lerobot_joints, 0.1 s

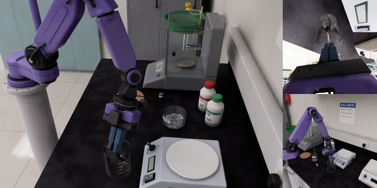R joints 29 -13 34 124 -49 37 143, 370 -241 113, -20 -41 -89, 90 -43 0, 7. Camera 515 -806 686, -9 83 -56, 99 11 -1
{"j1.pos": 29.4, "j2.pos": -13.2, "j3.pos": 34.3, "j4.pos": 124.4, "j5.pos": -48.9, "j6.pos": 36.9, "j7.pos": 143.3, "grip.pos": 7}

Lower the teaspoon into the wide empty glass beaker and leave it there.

{"j1.pos": 29.6, "j2.pos": -13.4, "j3.pos": 36.2, "j4.pos": 124.2, "j5.pos": -50.7, "j6.pos": 35.7, "j7.pos": 145.5, "grip.pos": 0}
